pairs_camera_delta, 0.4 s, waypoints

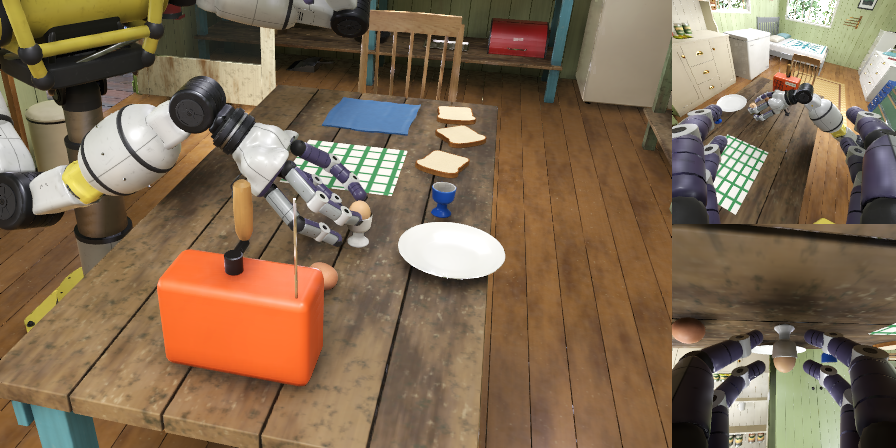R 16 -19 1254, 79 58 21, 13 -49 86, 67, tips 29 -47 234, 29 46 235, -29 47 235, -29 -47 235. L -171 -537 1438, 7 80 -59, -98 -5 -19, 202, tips 29 117 235, 29 -117 234, -29 -117 234, -29 117 234. Camera 1427, 2 -87 -50

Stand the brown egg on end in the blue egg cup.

R: position x=-45 y=-48 z=-20 rotation rx=+0.0 ry=-0.1 rz=+0.1 grip=+1 thumb thumb_x=+0 thumb_y=+0 thumb_z=+0 index index_x=+0 index_y=+0 index_z=+0 middle middle_x=+0 middle_y=+0 middle_z=+0 ring ring_x=+0 ring_y=+0 ring_z=+0 | L: position x=+0 y=+0 z=+0
